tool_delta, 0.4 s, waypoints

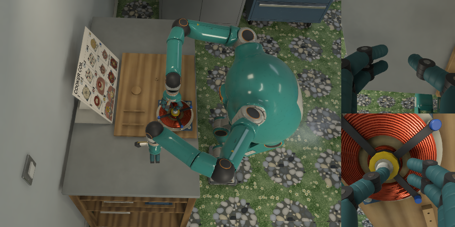R 67 1470 906, 1 100 -1, -96 1 27, 22, tips 0 -20 146, 12 19 147, -12 19 147. L -10 1407 619, 1 100 0, -4 0 100, 26, tips 0 22 145, 12 -21 146, -12 -21 146. Base. Camera 1552, 4 86 51, 100 -4 0

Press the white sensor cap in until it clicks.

R500500509500500500501t500500500i500500500m500500500 L500500500500500500499t500500500i500500500m500500500 B500500500
